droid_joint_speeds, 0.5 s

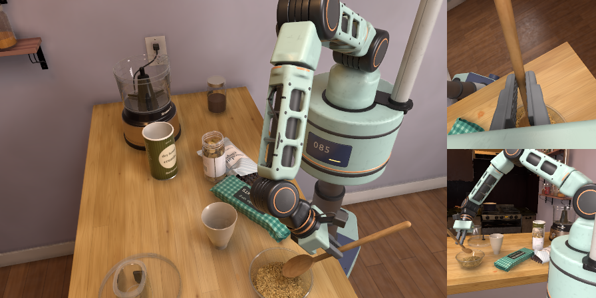R joints 7 56 17 89 31 59 46, 567 185 1152, -31 62 -72, 89 45 0, 11. Torso joints 427. Camera 1099 248 1841, -64 -45 -63, -56 83 -2

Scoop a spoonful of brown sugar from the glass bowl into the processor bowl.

[0.01, 0.05, 0.00, -0.03, 0.00, 0.00, -0.02, 1.00, 0.000]
